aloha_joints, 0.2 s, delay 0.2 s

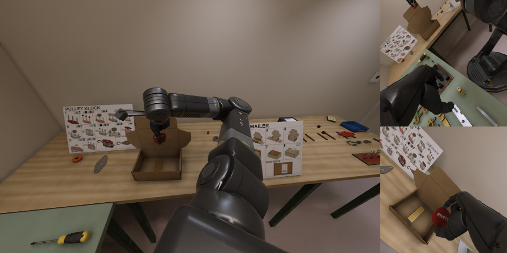R joints 35 86 -15 138 64 -110 89, 315 -406 278, 0 0 -100, 64 -77 0, 32, tips 15 14 124, 15 78 125, 7 45 63, -10 42 56, -22 42 51. L joints -22 54 30 124 97 -94 -60, 242 343 122, -1 0 -100, -18 98 0, 40, tips 15 -9 124, 15 -85 125, 7 -43 74, -10 -40 66, -21 -39 59. Torso joints 367. Base. Head -66 35. Camera 27 -81 626, 33 -75 -58, -91 -40 0
[-0.384, 0.937, 0.531, 2.167, 1.689, -1.639, -1.041, 0.41, 0.015, -0.009, 0.124, 0.015, -0.085, 0.125, 0.007, -0.043, 0.074, -0.010, -0.040, 0.066, -0.021, -0.039, 0.059, 0.619, 1.494, -0.262, 2.408, 1.120, -1.927, 1.560, 0.34, 0.015, 0.014, 0.124, 0.015, 0.078, 0.125, 0.007, 0.045, 0.063, -0.010, 0.042, 0.056, -0.022, 0.042, 0.051, 0.367, 0.000, 0.000, 0.000, -1.154, 0.617]

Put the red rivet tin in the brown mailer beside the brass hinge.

[-0.387, 0.935, 0.533, 2.168, 1.687, -1.639, -1.042, 0.42, 0.015, -0.009, 0.124, 0.015, -0.085, 0.125, 0.007, -0.043, 0.074, -0.010, -0.040, 0.066, -0.021, -0.040, 0.059, 0.584, 1.216, -0.523, 2.181, 0.711, -1.805, 1.482, 0.18, 0.015, 0.029, 0.122, 0.017, 0.063, 0.123, 0.007, 0.044, 0.064, -0.010, 0.042, 0.057, -0.021, 0.042, 0.051, 0.368, 0.000, 0.000, 0.000, -1.153, 0.617]
